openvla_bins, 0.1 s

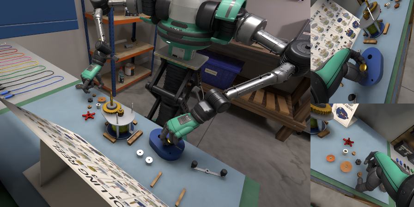R -311 -62 805, -5 84 54, -55 43 -71, 31, tips 16 15 107, 16 79 107, 6 43 74, -10 40 66, -21 39 59. L 62 137 595, -15 79 60, 96 -3 27, 20, tips 15 -30 124, 24 -65 125, 6 -65 124, -10 -43 56, -22 -42 51. Base. Camera 525, 12 -79 -60

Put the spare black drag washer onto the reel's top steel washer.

114 120 135 129 129 130 81 128 128 128 128 128 128 128 128 128 128 128 128 128 128 128 128 128 128 128 128 128 14 128 128 128 128 128 128 128 128 128 128 128 128 128 128 128 128 128 128
